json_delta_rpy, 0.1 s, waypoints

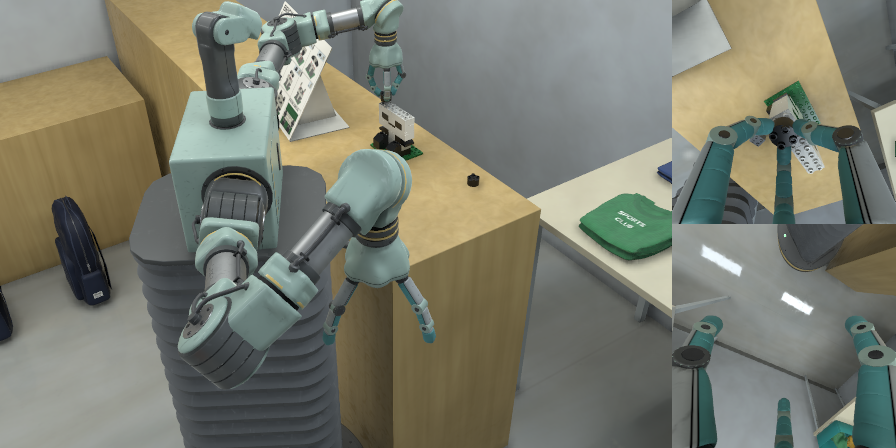R 277 -441 1292, 0 0 -100, 89 46 0, 142, tips 0 -82 147, 71 41 147, -71 41 147. L 363 635 1111, 0 0 -100, 87 49 0, 25, tips 0 20 145, 18 -11 145, -18 -10 145. Base. Camera 240 -1233 2048, -2 80 -59, 100 -2 -5

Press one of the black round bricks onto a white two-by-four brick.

{"right": {"position": {"x": 1.2, "y": -0.7, "z": -0.3}, "rotation": {"roll": 0.1, "pitch": -0.4, "yaw": 0.7}}, "left": {"position": {"x": 1.3, "y": -0.6, "z": -5.7}, "rotation": {"roll": 0.6, "pitch": 0.9, "yaw": -2.0}, "grip": 0.07, "thumb": {"thumb_x": 0.0, "thumb_y": -21.0, "thumb_z": -11.4}, "index": {"index_x": -27.3, "index_y": 15.7, "index_z": -17.6}, "middle": {"middle_x": 27.1, "middle_y": 15.5, "middle_z": -17.5}}, "base": {"forward": 0.1, "left": 0.0, "turn_left": 0.0}}
